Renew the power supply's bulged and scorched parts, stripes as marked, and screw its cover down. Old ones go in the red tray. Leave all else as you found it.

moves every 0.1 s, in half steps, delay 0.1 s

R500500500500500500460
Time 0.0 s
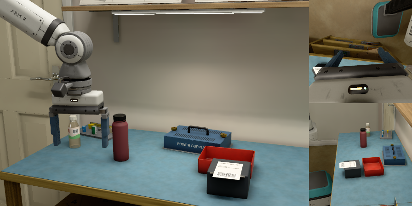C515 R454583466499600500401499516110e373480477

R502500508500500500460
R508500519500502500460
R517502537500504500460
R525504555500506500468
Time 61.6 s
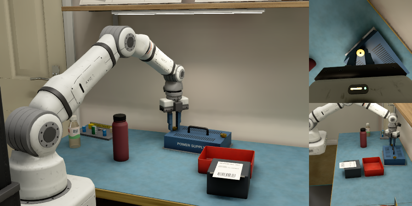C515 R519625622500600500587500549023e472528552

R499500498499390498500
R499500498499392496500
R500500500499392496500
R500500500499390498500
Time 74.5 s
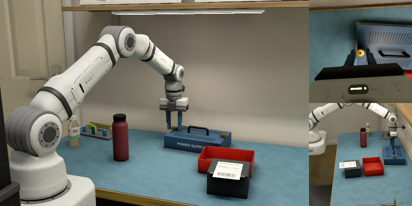C515 R520625622500600500594500467034e472528552

hold
hold
hold
hold
hold
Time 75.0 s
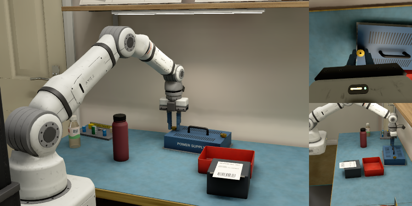C515 R519625622500600500594500467024e472528552

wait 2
R499498498500454500500
R499498498500408500500
R499498498500392500500
R499498498500392500500
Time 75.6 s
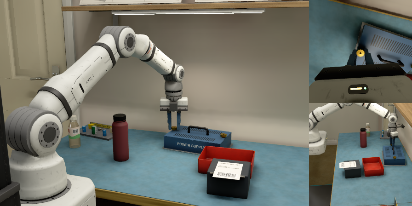C515 R519625622500600500600500500023e472528552

R499498498499392498500
R499498498499392498500
R499498498499390498500
R499498498499390498500
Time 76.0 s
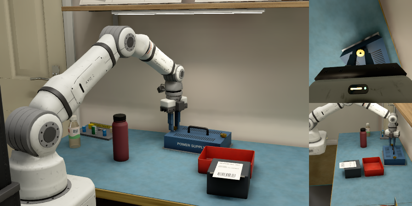C515 R519625622500600500568500573023e472528552

R500498500499392498500
R500498500499392498500
R500498500499390498500
R500498500499390498500
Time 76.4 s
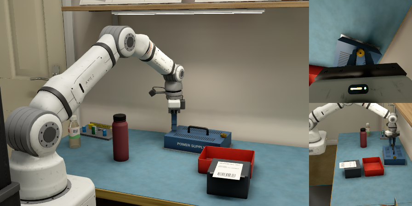C515 R519625622500600500493500600023e472528552

R499498498499392498500
R499498498498392499500
R499498498498390499500
R500498500499390498500
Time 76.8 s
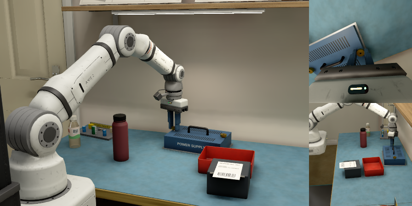C515 R519625622500600500422499563023e472527552

R500498500499392498500
R500498500499392498500
R500498500499390498500
R500498500499390496500
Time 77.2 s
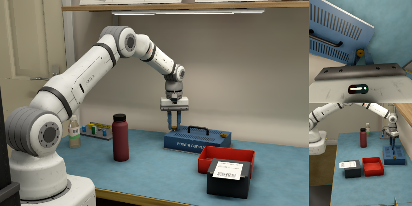C515 R519625622499600500401499485023e472528552

R500498500501392496500
R500498500501392498500
R500498500502390499500
R500498500500390500500
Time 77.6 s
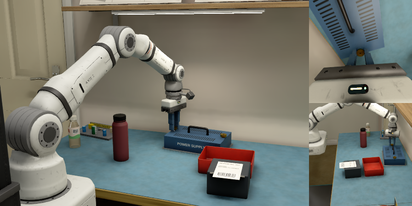C515 R519625622500600500444500417023e472528552

R500498500499392498500
R500498500501392498500
R499498498500390500500
R499498498500398500511
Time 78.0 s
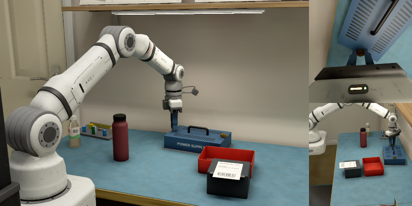C515 R519625622500600500522500403023e472528552

R499498498500438500500
R499498498500478500500
hold
R500500500500508500500
